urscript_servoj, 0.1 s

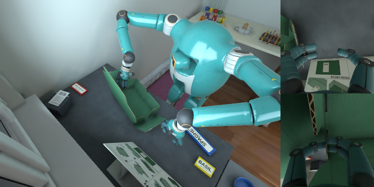R joints 86 72 -93 123 51 -59 -4, 472 -222 49, 43 3 -90, 1 100 4, 0, tips 0 -10 129, 12 5 131, -12 5 130. L joints 112 78 -114 110 109 -55 -49, 441 262 111, 0 -17 -99, 3 99 -17, 46, tips 0 32 130, 12 -31 131, -12 -31 130. Torso joints 467. Base. Camera 752 445 838, -36 -53 -77, -83 56 1
servoj([1.5020, 1.2501, -1.6184, 2.1430, 0.8979, -1.0310, -0.0691]) # right
rq_move(255) # right
set_thumb([0.000, -0.010, 0.129]) # right
set_index([0.012, 0.005, 0.131]) # right
set_middle([-0.012, 0.005, 0.130]) # right
servoj([1.9589, 1.3632, -1.9916, 1.9177, 1.9068, -0.9517, -0.8477]) # left
rq_move(162) # left
set_thumb([0.000, 0.032, 0.130]) # left
set_index([0.012, -0.031, 0.131]) # left
set_middle([-0.012, -0.031, 0.130]) # left
set_torso([0.467])
set_base([0.000, 0.000, 0.0000])

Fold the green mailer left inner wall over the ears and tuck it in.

servoj([1.4970, 1.2451, -1.6222, 2.1315, 0.9014, -1.0255, -0.0730]) # right
set_thumb([0.000, 0.001, 0.122]) # right
set_index([0.012, -0.007, 0.122]) # right
set_middle([-0.012, -0.005, 0.125]) # right
servoj([1.8909, 1.3164, -2.0086, 1.8985, 1.8565, -0.8779, -0.8264]) # left
set_index([0.012, -0.032, 0.131]) # left
set_middle([-0.012, -0.031, 0.131]) # left
